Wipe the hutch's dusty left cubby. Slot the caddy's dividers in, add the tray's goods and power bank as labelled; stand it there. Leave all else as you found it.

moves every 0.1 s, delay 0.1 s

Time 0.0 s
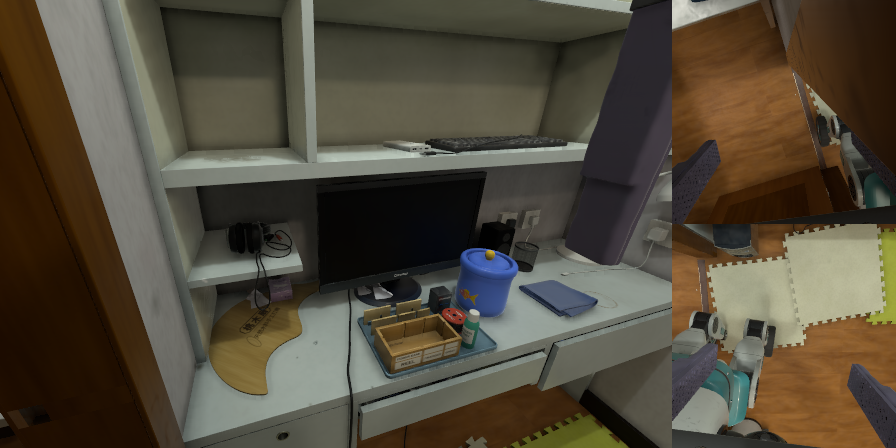C522 R552520288500600500599500516128e605484244 L389520292500600500599500516128e443476245 E492522

hold
L499504496501501497500
L496509490504502493500e496498496
L493516480508504487500e494496492
L491524471513505482500e488495488
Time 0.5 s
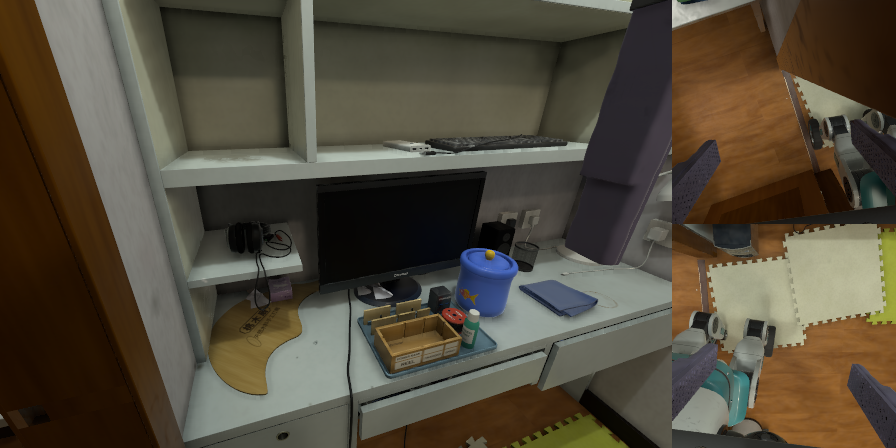C522 R552520288500600500599500516128e605484244 L388524287511599506599488512128e441475243 E492522

L492531464518503480500e485494485
L495536460522500479500e481494482
L499537458523496482500e481496486
L501537457522490485500e481500495
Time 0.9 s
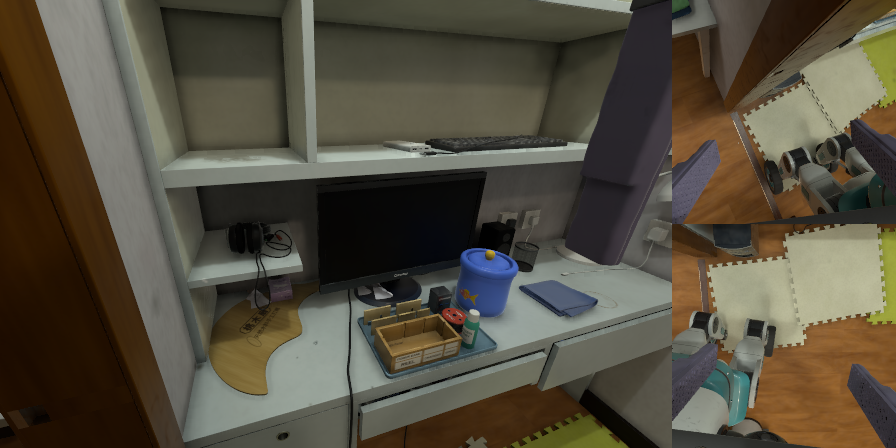C522 R552520288500600500599500516128e605484244 L386539270539584537590457502128e434473236 E492522

L503536455518483489500e484502501
L503534453512478493500e485503503
L504529448504472496500e490505509
L505524443497468497500e497504508
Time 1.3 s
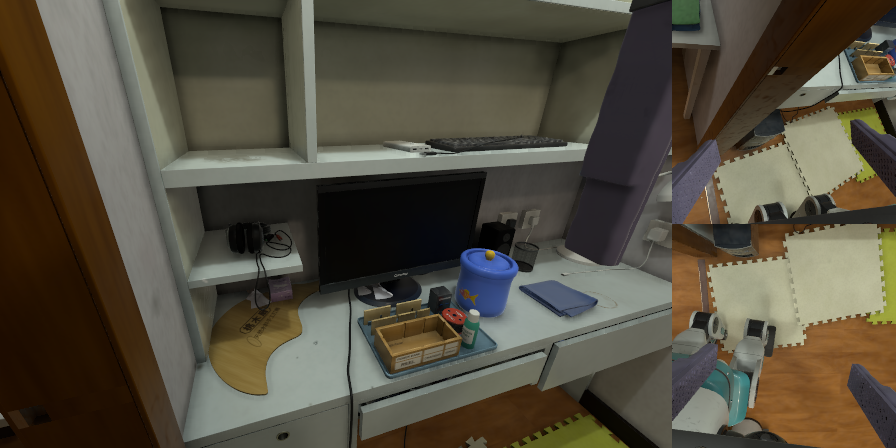C522 R552520288500600500599500516128e605484244 L387554249530569566581445521128e427474237 E492522

L507514440490465499500e511501506
L509504437484463500500e523500512
L513492437481462501500e532505524
L517480440480462502500e535513534
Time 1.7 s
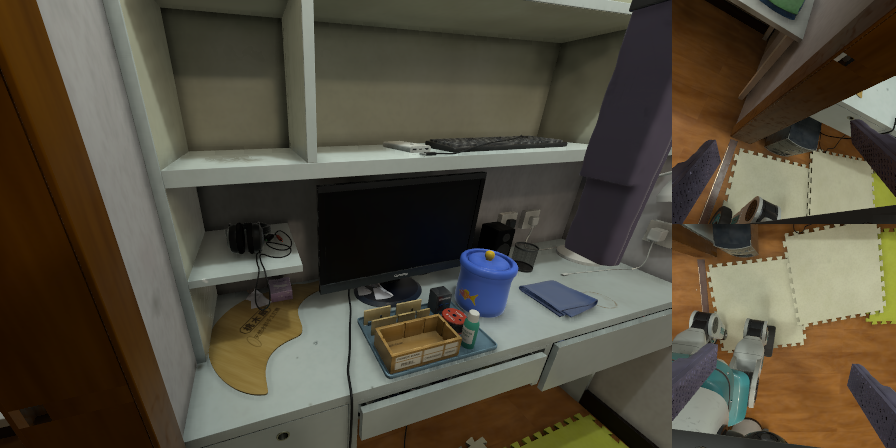C522 R552520288500600500599500516128e605484244 L391556223492580559554453570128e435475241 E492522

L521473449481465502500e534519538
L524471460484469503500e528521536
L521475472488476503500e519519529
L516482482492484502500e511514519
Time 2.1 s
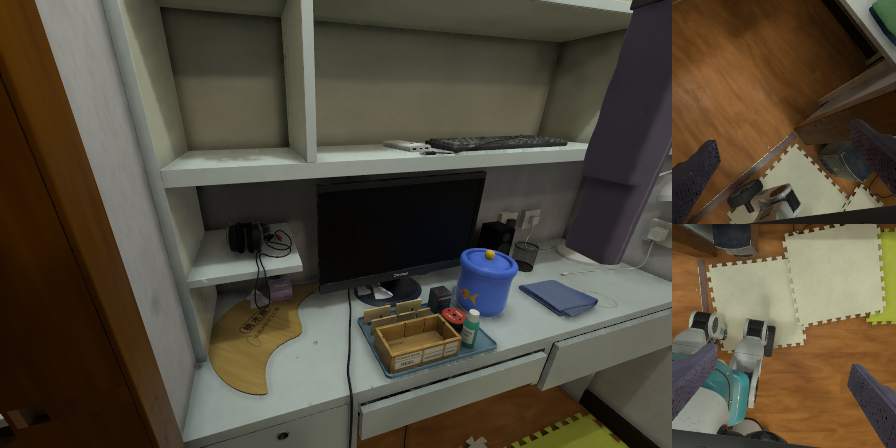C522 R552520288500600500599500516128e605484244 L401544205465589530516474595128e447483256 E492522

L510490490496491500500e505508510
hold
L501499499
L500499500499500499500
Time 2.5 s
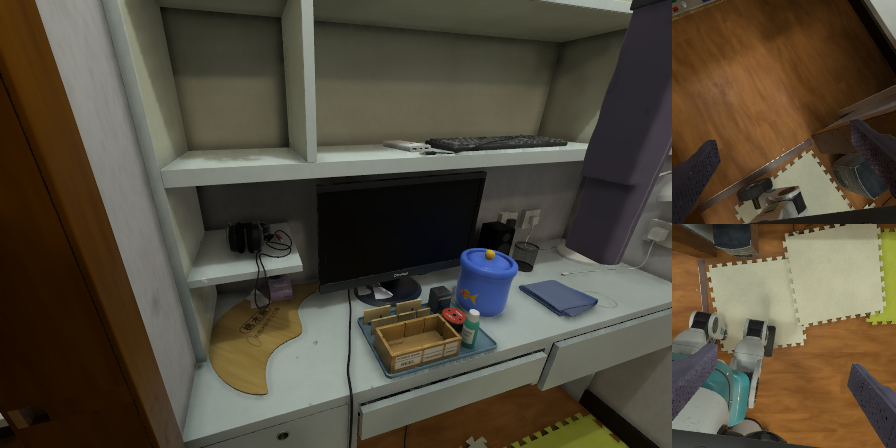C522 R552520288500600500599500516128e605484244 L403542202463589524508477597128e448484259 E492522

hold
L500500500
E509502
E532506
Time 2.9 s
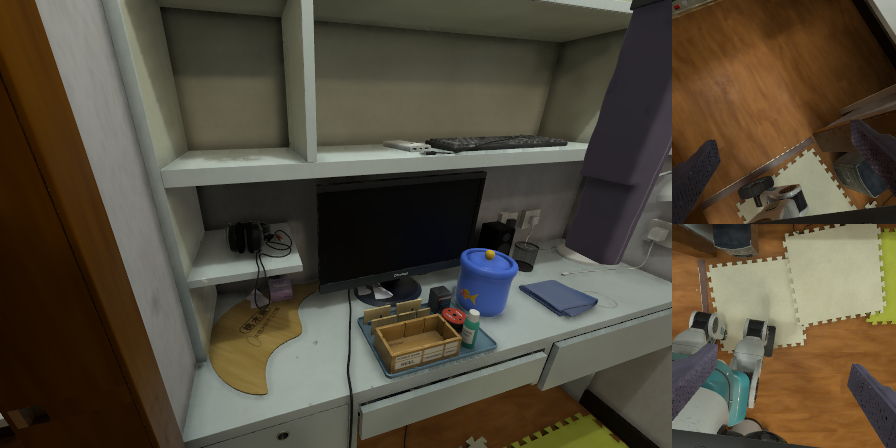C522 R553520287500600500599500515128e605484243 L403542203463590524509478597128e448485259 E492522

E564513
E596519
E621525
E635527
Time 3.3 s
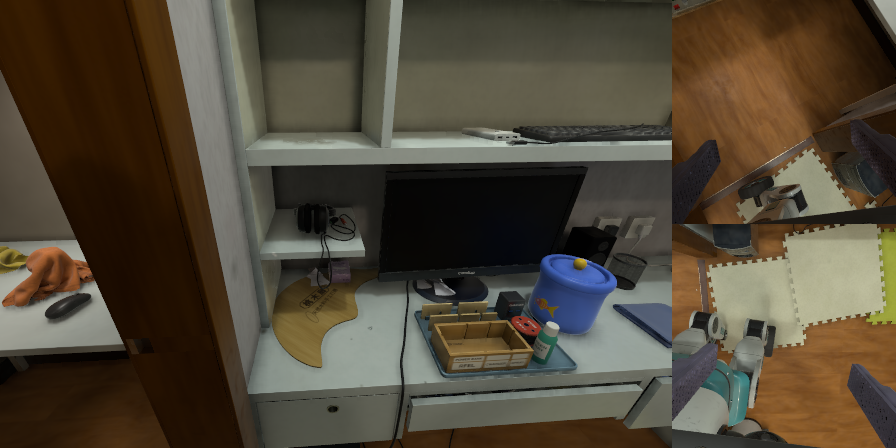C526 R571518265500600500598500479128e604483206 L401540238474590535542478588128e463483275 E513526

E635527
E621524
E595519
E560512
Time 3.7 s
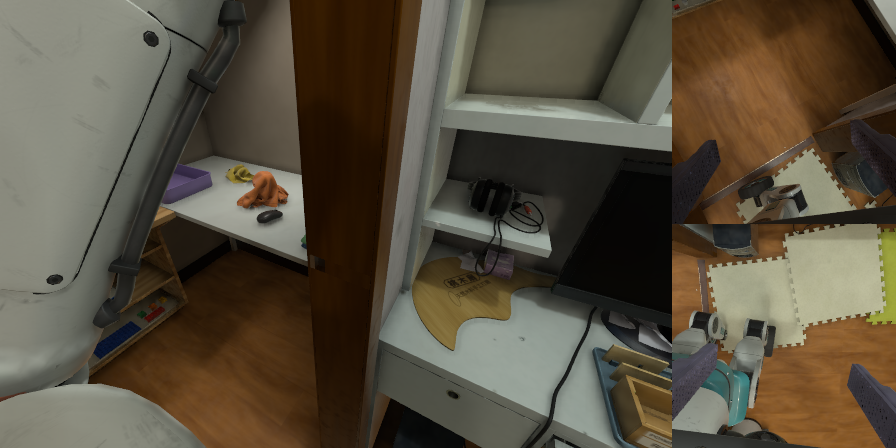C533 R580516223500600500573500432128e578480155 L421537289496590544582478553128e494481288 E544533

hold
hold
hold
hold
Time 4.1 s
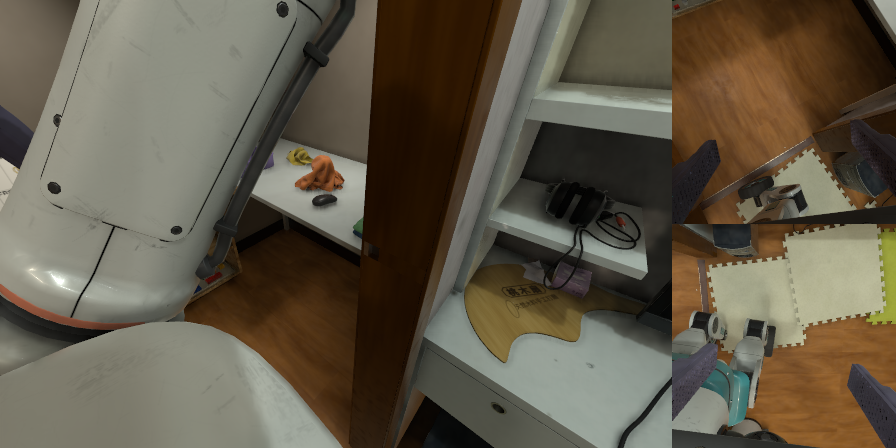C534 R580515215500600500565500424128e570480147 L428537297500590544587478544128e500480288 E550534

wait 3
R500496500e500496500 L500496500e500495499
R500488500e500488500 L500488500e500487499
R500481500e500481500 L500481500e500481499
R500479500e500479500 L500479500e500479500
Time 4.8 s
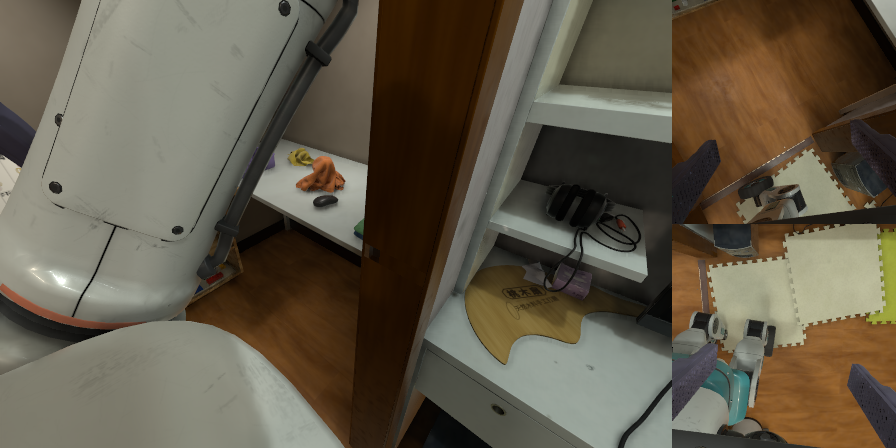C534 R580515215500600500565500424128e570478148 L428537297500590544587478544128e500479288 E550534

R500481500e500480500 L500481500e499479500
R500486500e500485499 L500486500e499484500
hold
hold
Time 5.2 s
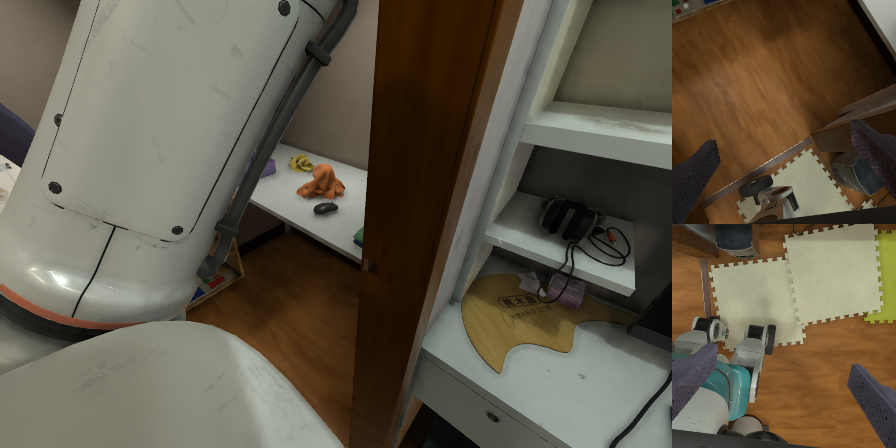C534 R580515215500600500565500424128e570480147 L428537297501590544587478544128e500480288 E550534

hold
hold
hold
B500500499
B499500491
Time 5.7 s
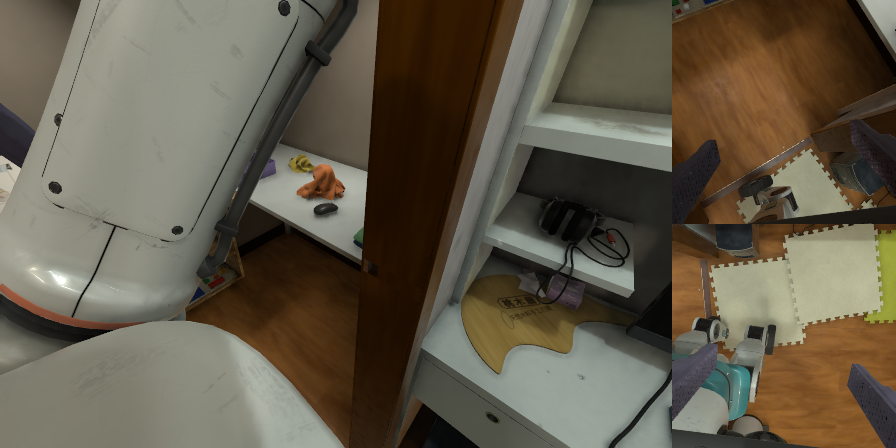C534 R580515215500600500565500424128e570480147 L428537297501590544587478544128e500480288 E550534

B497500479
B495500466
L500500499 B494500455
R500500499 B492500445
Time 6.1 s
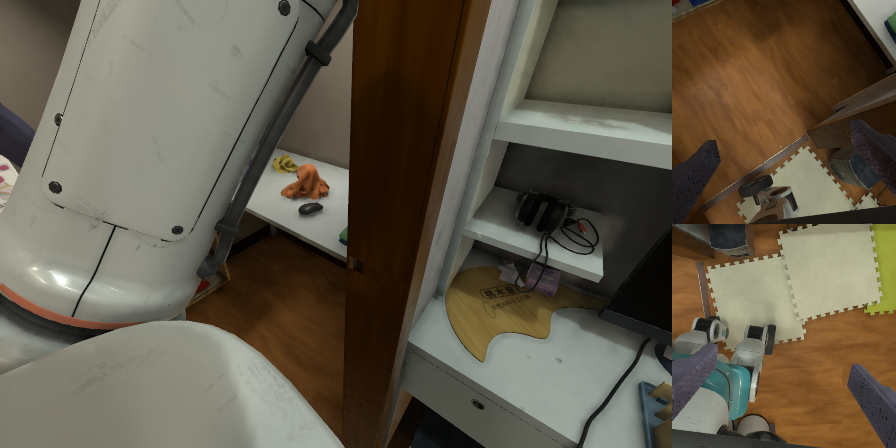C534 R580515215500600500565500424128e570480147 L428537297501590544587478544128e500480288 E550534

R500500499 L501500500 B491501436
B491501430
L500500500 B490501427
B490501426
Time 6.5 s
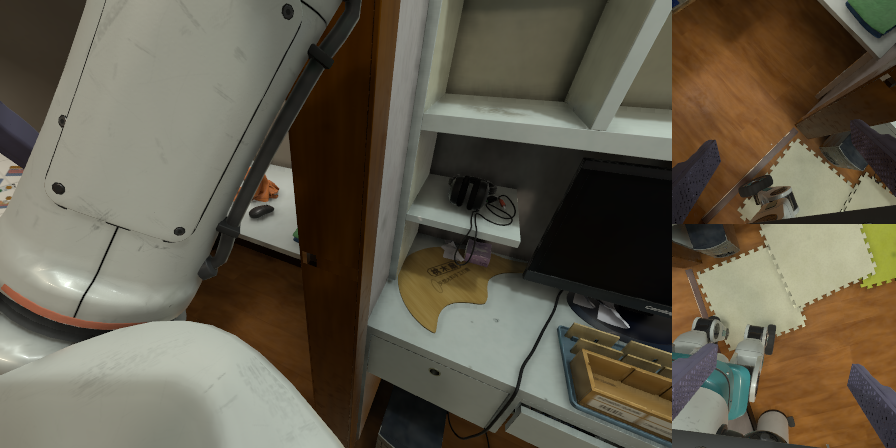C534 R580515215500600500565500424128e570480147 L429537297500590544587478545128e500480288 E550534

B490501427
B491500431
B491500437
B492500444
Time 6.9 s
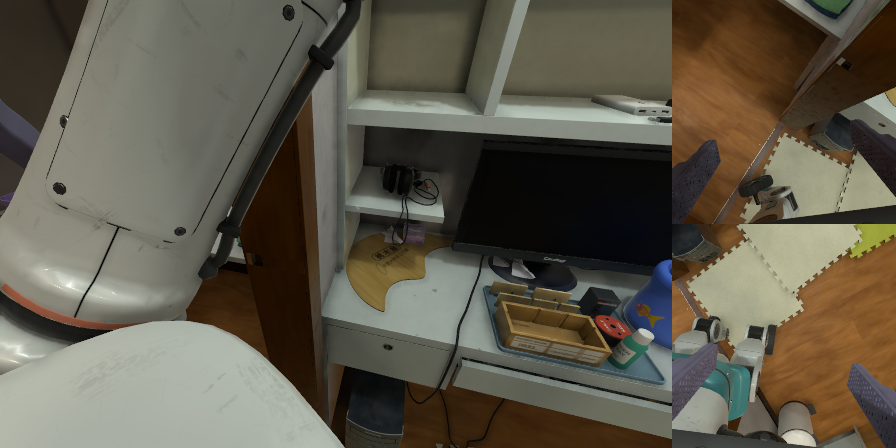C534 R580515215500600500565500424128e570480147 L429537297500590544587478545128e500480288 E550534

B494500454
B496500466
B497501478
L500500500 B499501490
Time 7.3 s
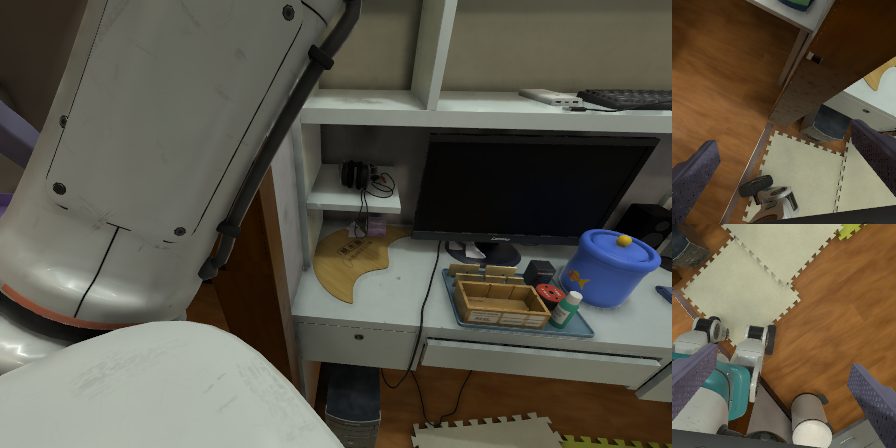C534 R580515215500600500565500424128e570480147 L429537297500590544587478545128e500480288 E550534

R500500502 L498500500 B503500496
L499500500 B510499493
B518499486
B525500479
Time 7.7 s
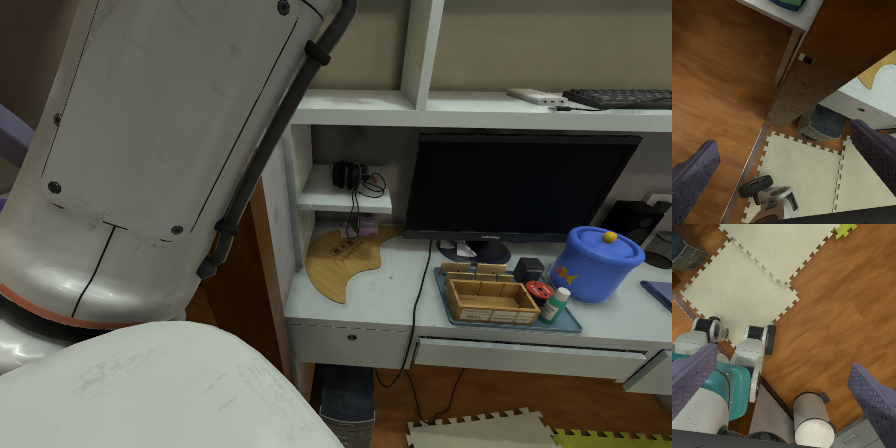C534 R580515215500600500565500424128e570480148 L428537296501590544587478544128e499480288 E550534

R501500500 L502500501 B532500474
B539499469
B545498464
R502501500 B551498459
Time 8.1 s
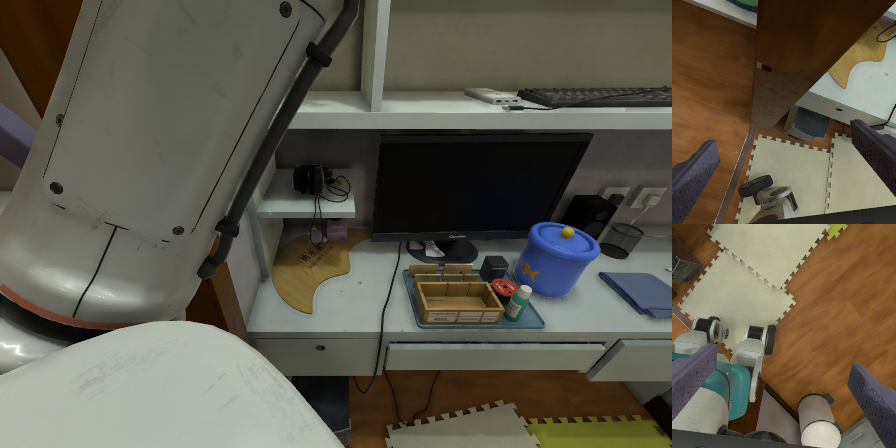C534 R580515215500600500565500424128e570480147 L429537296501590544587478544128e498480287 E550534

B556498455
L501500501 B560497451
B563497449
B566497446
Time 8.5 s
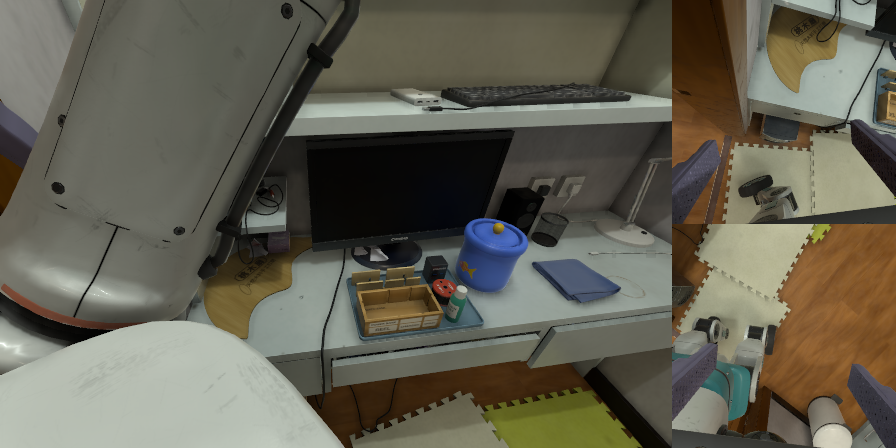C534 R580515215500600500565500424128e570480147 L429537297501590544587478544128e500480288 E550534

B569497445
B570496444
B570496443
B570496443
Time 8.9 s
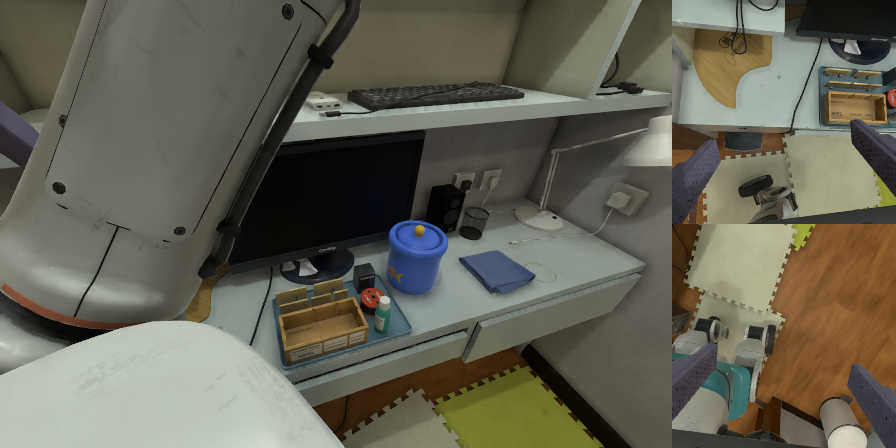C534 R580515215500600500565500424128e570480147 L429537297500590544587478544128e500480288 E550534

B569496445
B567497447
B563497448
B560497451
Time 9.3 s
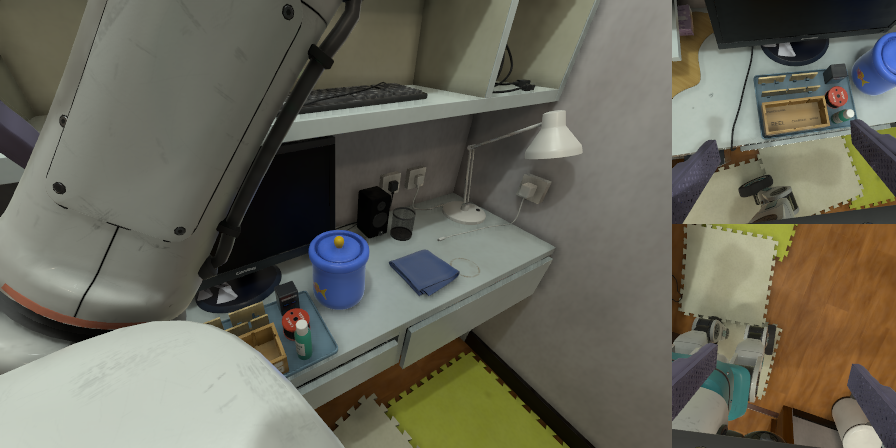C534 R580515215500600500565500424128e570480147 L429537297500590544587478545128e500480288 E550534

B556498455
B551498459
L499500500 B545498464
B539499469
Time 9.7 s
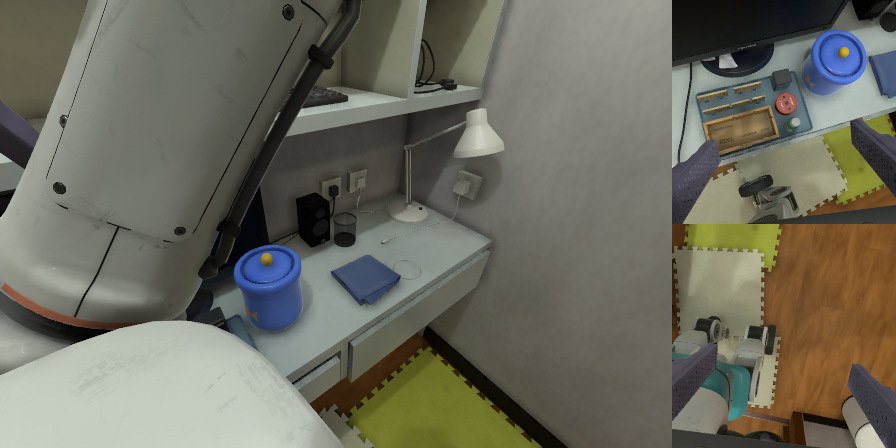C534 R580515215500600500565500424128e570480147 L429537297500590544587478545128e500480288 E550534

B532500474
B525500479
B518500485
R499500500 L499500498 B511500491
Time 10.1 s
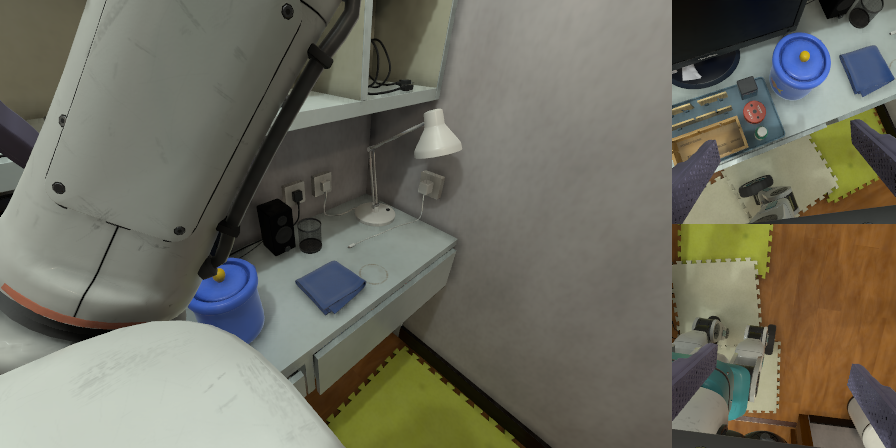C534 R580515215500600500565500424128e570480147 L428537297500590544587478545128e500480288 E550534

B504500498
B500500507
B499500518
B500500528
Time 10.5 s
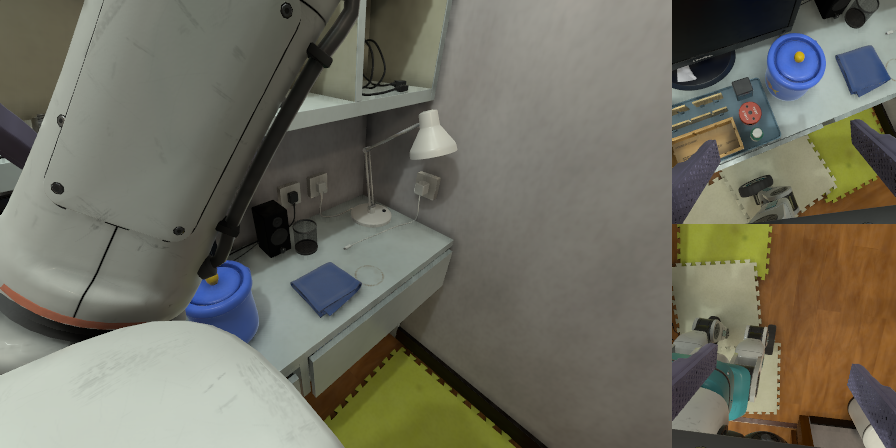C534 R580515215500600500565500424128e570480148 L428537296500590544587478544128e500480288 E550534

L500500501 B500500538
B500500547
L498500500 B500500555
B501500562
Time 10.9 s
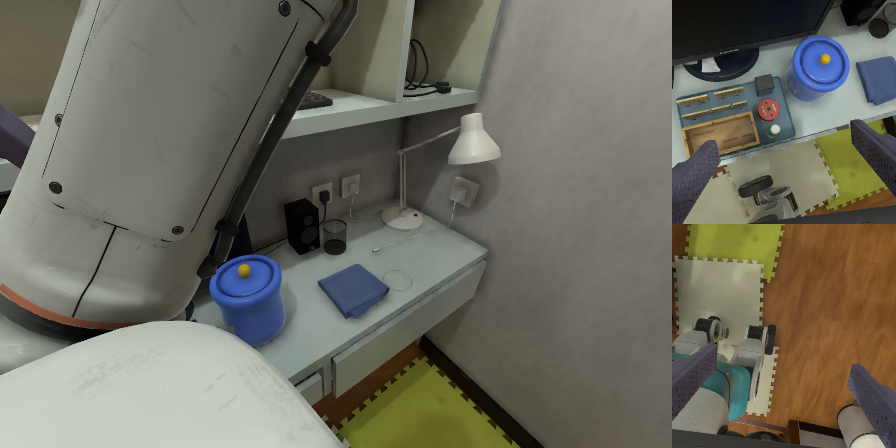C534 R580515215500600500565500424128e570480148 L428537296501590544587478544128e500480288 E550534

R500500501 L500500500 B501500568
B500500572
B500500576
L499500499 B500500578
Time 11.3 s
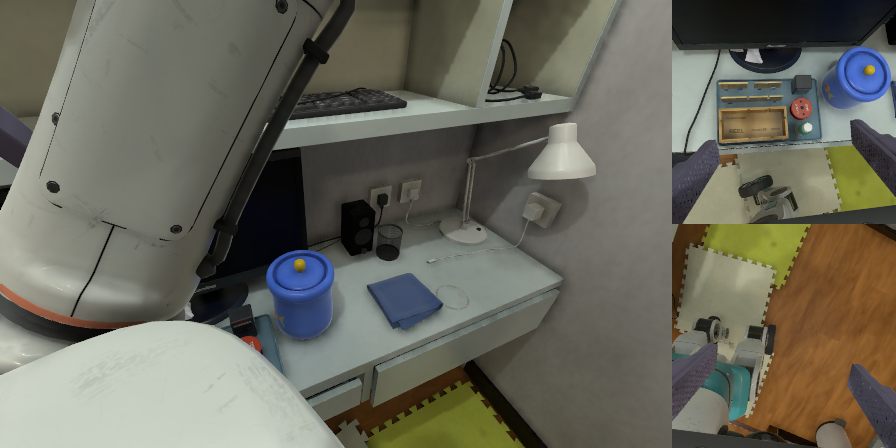C534 R580515215500600500565500424128e568479145 L428537296501590544587478544128e502480288 E550534

B500500578
B500500577
R500500500 B500500574
B500500570
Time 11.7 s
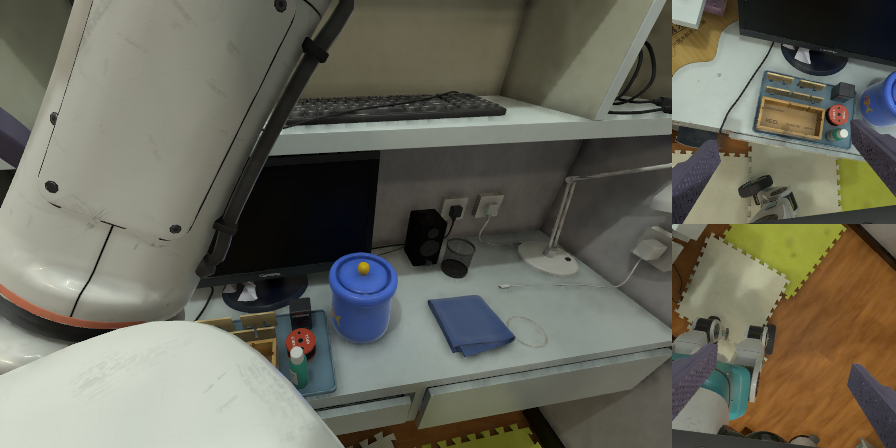C534 R580515215500600500565500424128e570479148 L428537296501590544587478544128e500480288 E550534

B500500564
B500500558
B500500550
B500500541
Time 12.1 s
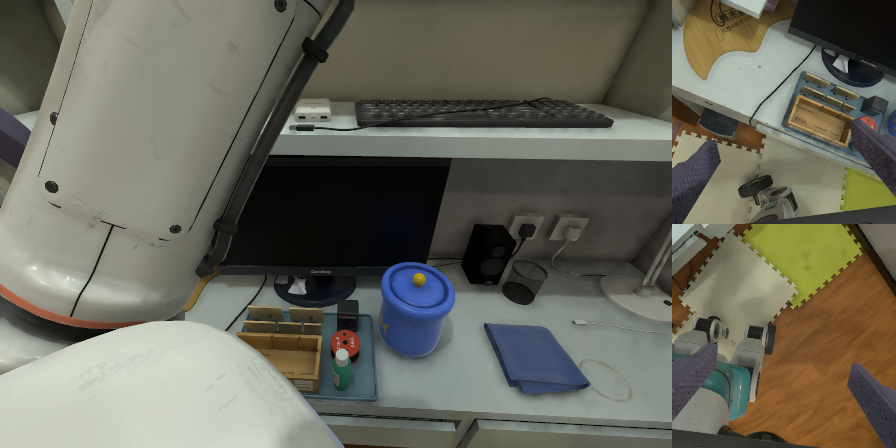C534 R580515215500600500565500424128e570479148 L428537296501590544587478544128e500480288 E550534

B500500531
R500500499 L501500500 B500500521
B500500511
R500500499 L501500501
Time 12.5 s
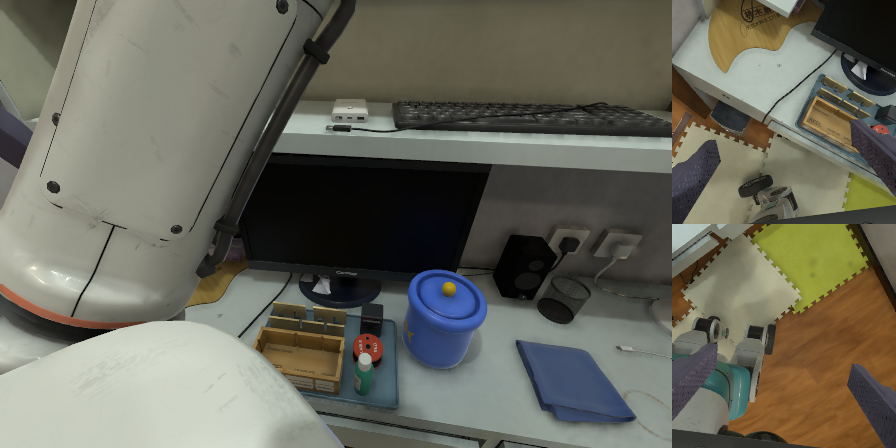C534 R580515215500600500565500424128e570480148 L428537296501590544587478544128e500480288 E550534

hold
hold
hold
R505506502503504504500 L500496504500499505500e507509512
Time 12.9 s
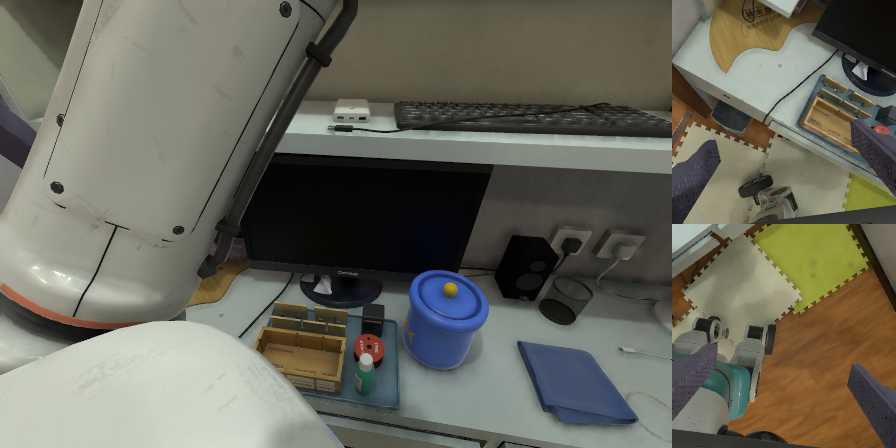C534 R580515215500600500565500424128e570480147 L428537297500590544587478544128e500480288 E550534

R511514505507509509500 L499490509500498510500e516520523
R519525509511514516500 L499482515499498519500e529535522
R523532512514519521495 L498475519498498527497e538551523
R524536516516524526500 L500469522496499535500e542567522
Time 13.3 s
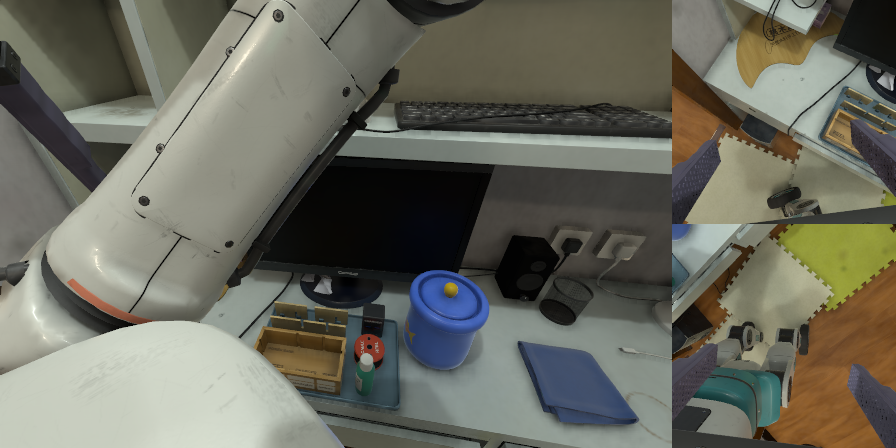C534 R585523218483598514550520416128e576485143 L428531301480588542588498547128e507489296 E550534

R522538520517526529493 L502466524494501540496e535580527
R519537522516526531500 L507464524492503542500e524587527
R517534523514526532500 L511464523490504543500e511588524
R515531523512526532500 L517465521488504543500
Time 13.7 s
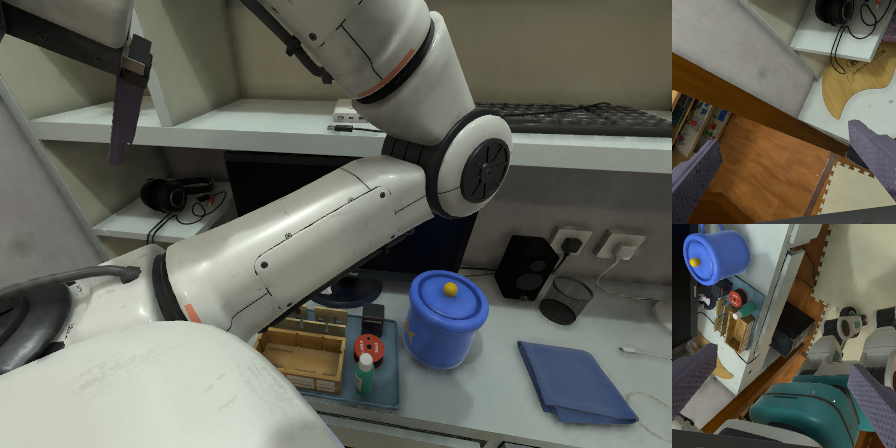C534 R595541228452571551490554416128e589512131 L430514313427560533568561540124e522532310 E550534

R515528523511526533500 L523467520486504542497
R515525522511526534500 L531468519486503542500
R516522522510525535493 L537469519486502542500
R517519521509523536500 L544472517485501542500
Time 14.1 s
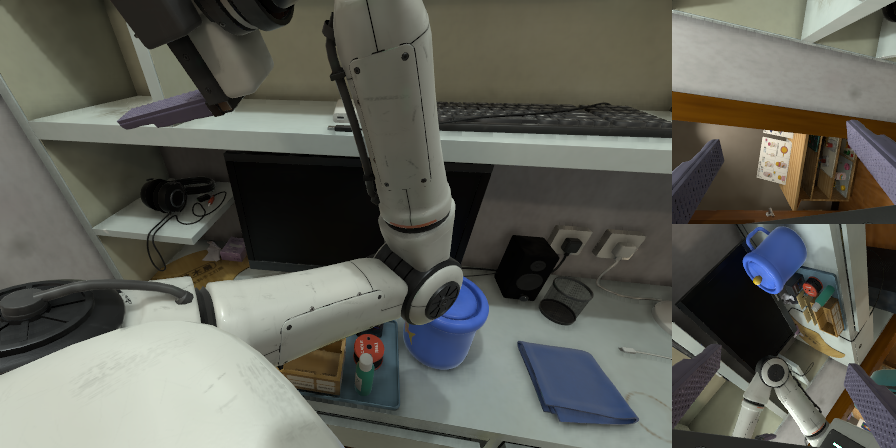C534 R601552237449538577440548436114e591530126 L441501320406517529524594523121e521559308 E550534

R519518519508522536497 L550475516486499542497
R522518517507522537500 L558479513488498542500
R525517515507522537500 L564482510489497542500
R527518511507521537500 L568487506491497540500
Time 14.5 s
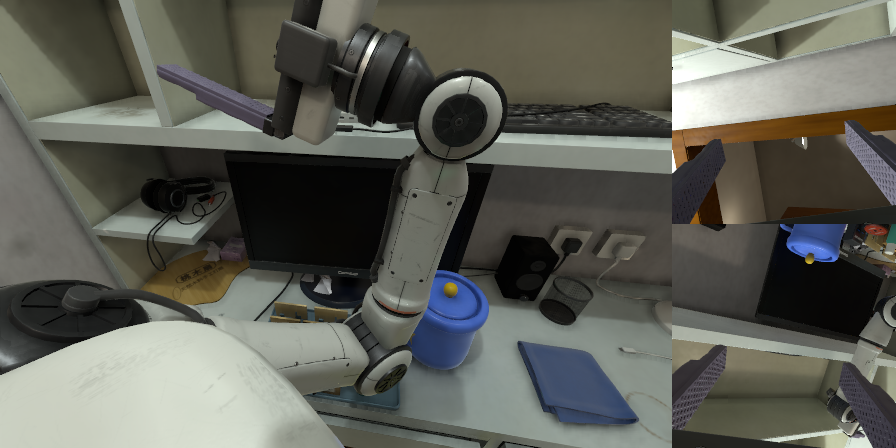C534 R611561246471500596404501471111e587550121 L469490328415456530453588499118e507592301 E550534

R528519508507520538495e487535497 L569493503494497538500
R529521505507519539500e484537498 L570498499496496536500
R530523502507518539500e481538499 L570502496498496535497
R530526498507518539500e478538500 L570506492500496533500
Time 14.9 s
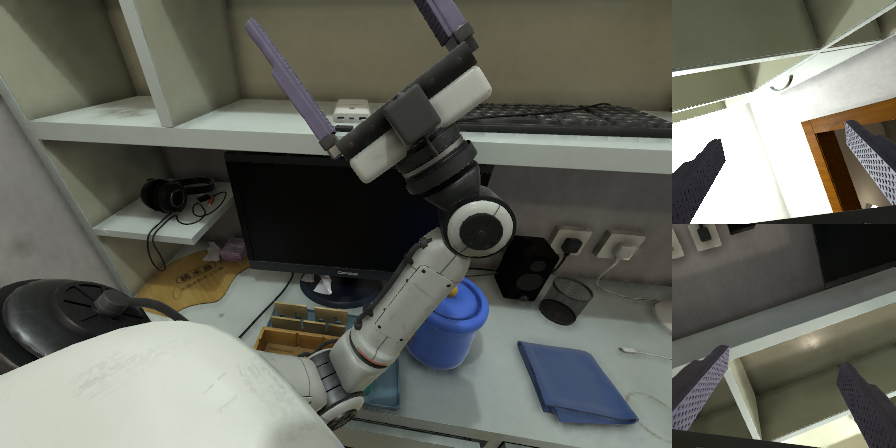C534 R624570249505483598416446495106e580567120 L500489328450419531414550489118e492605297 E550534

R529529494507517540495 L569511489502497531496
R528532491507517540500 L568515486504497530500
R526534488507516540497 L566518483505497529500
R523535485508515540500 L564521481506497527500
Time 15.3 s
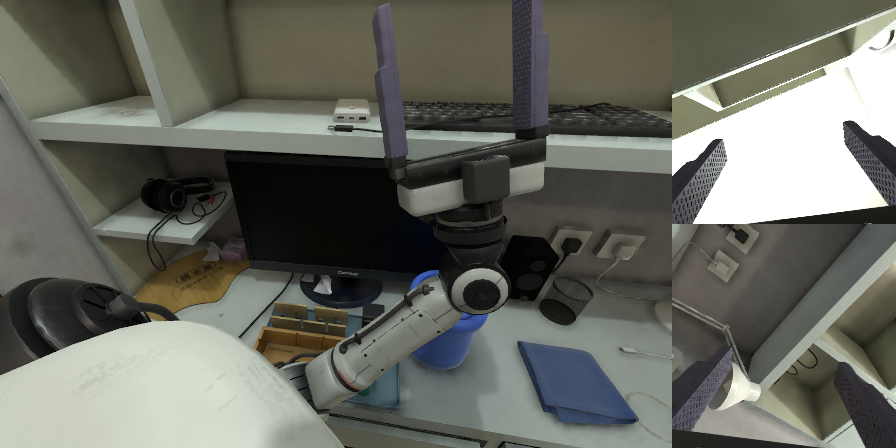C534 R635582246536486592456410503098e572579121 L527494323485405527402512486114e484609296 E550534

R520537483508515540497 L563525479507498526500
R515538481509515540500 L561529477508498526500
R511537480510514540497 L559532476509498526497
R506535478511513540500 L556534475510498525500
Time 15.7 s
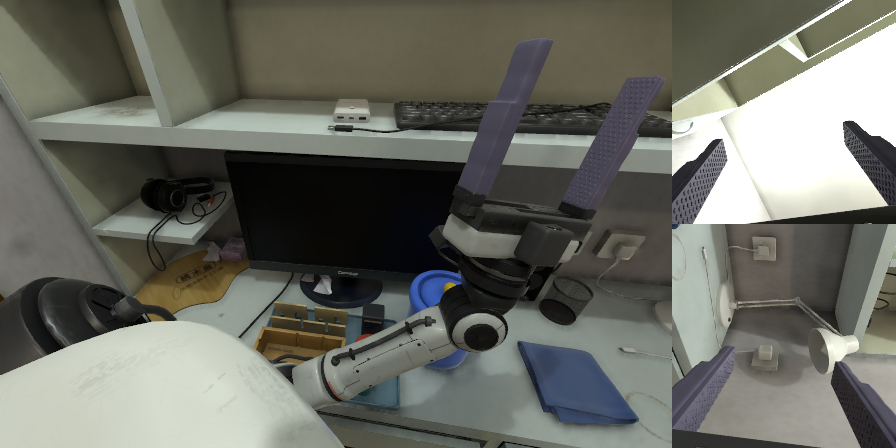C534 R643601237560508579525403491092e555595125 L558508313527405515407470480114e475611298 E550534

R502532477511512540497e472520514 L554538474510499524500
R496527476512511541500e477514510 L552542474511499524500
R491519475514510540495e484506503 L549544474512499524500
R486507473515509540500e490496493 L547547474513499523500
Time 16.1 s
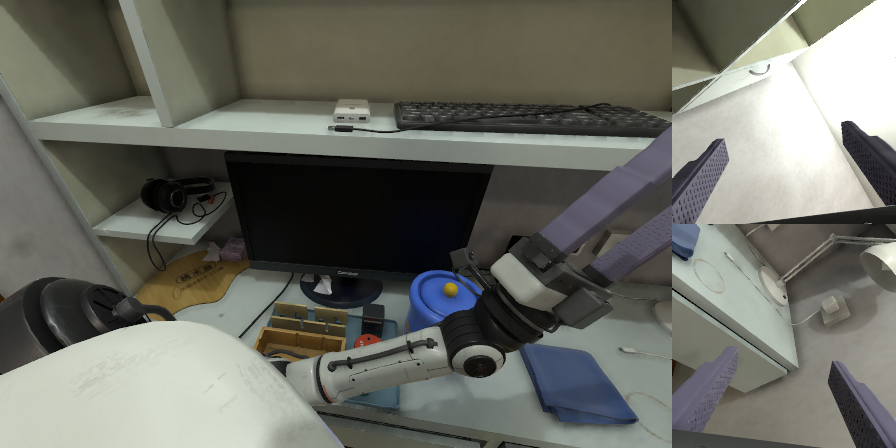C534 R642612226560532573572439467084e545601129 L581526301560420502424442471111e472611301 E550534

R482494472516507539497e495488486 L544550475513499523500
R480481474515504533500e496484483 L541554477514499523500
R480473479513501525500 L538557478515499524497
R485475485510499516500 L535560482515498524500
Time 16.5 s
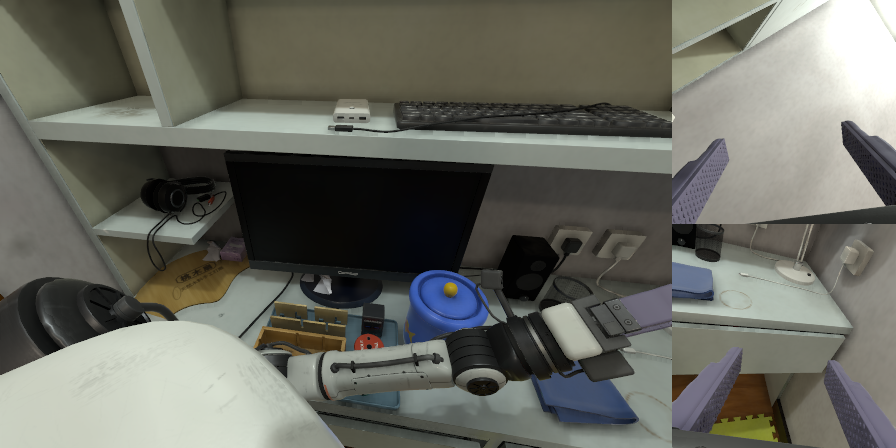C534 R633605215546543578588490454081e542595122 L600550291584446490448427456111e472610304 E550534

R491481491506499508500 L531563485516498524500
R496490496503499503500 L528565489517498525500
L524567494518498526500
L519570500519497527500
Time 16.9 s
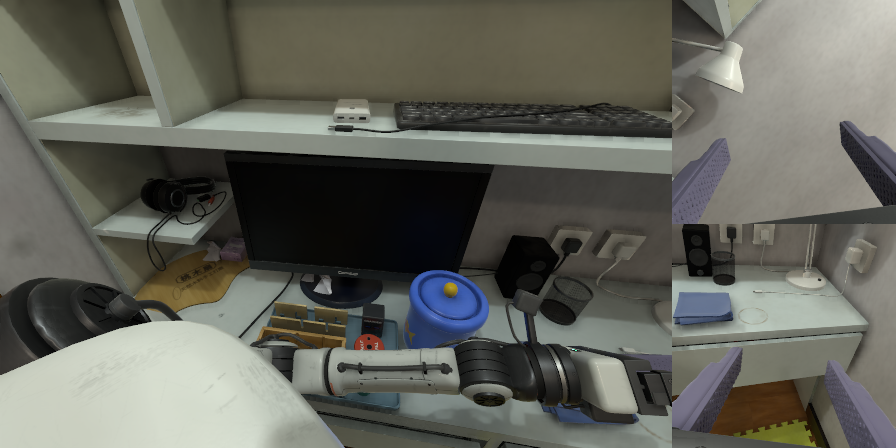C534 R631600212541542581589500454081e541593121 L612579286598484484478427436108e474607307 E550534

L514571508520496527500e511490511
L508570517521495528500e513488513
L501569526522493530497e515487511
L493563536523491531500e517486510
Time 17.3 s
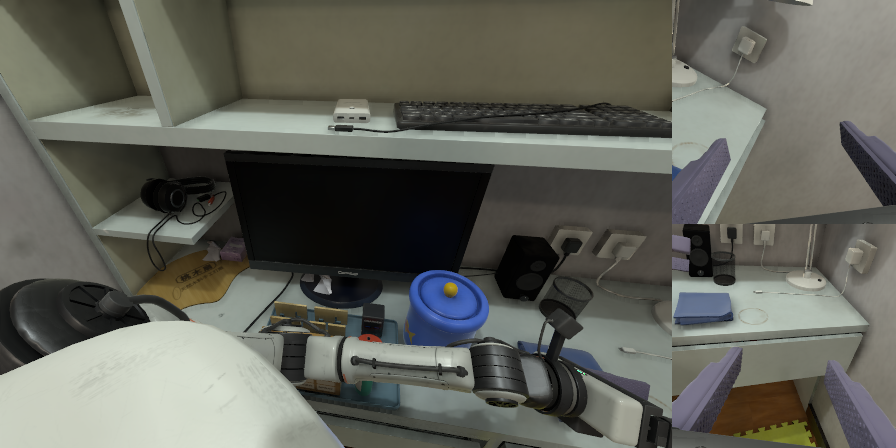C534 R631600212541542581589500454081e541593121 L616610293595530495512449415108e479603312 E550534

L486555545523489531500
L481541548521488529500
L478527545518489525500
L481514535513491518500
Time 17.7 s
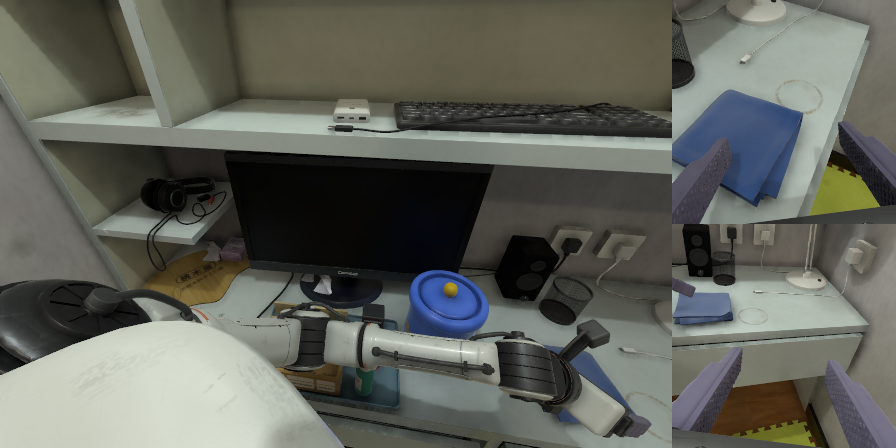C534 R631600212541542581589500454081e541593121 L608629313573564524540488409105e487597315 E550534

L486507523508493512500
L492503512504496506500
hold
hold
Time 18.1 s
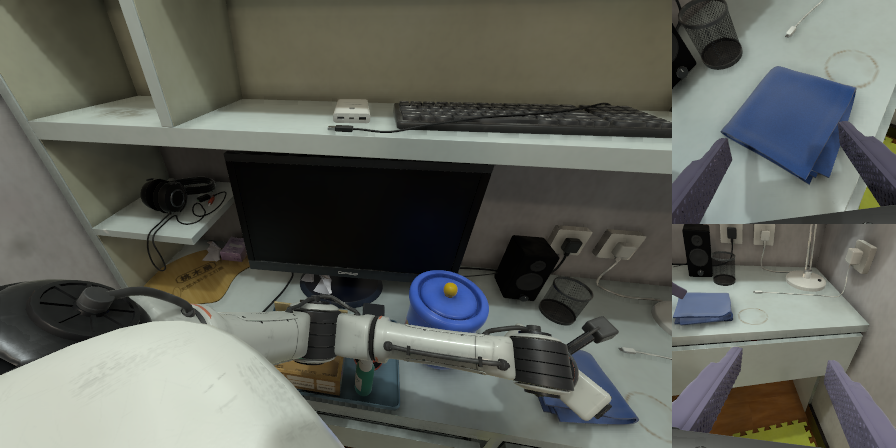C534 R631600212541542581589500454081e541593121 L604630320564569534547500412105e489595315 E550534

hold
hold
hold
L501500499
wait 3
L506503502
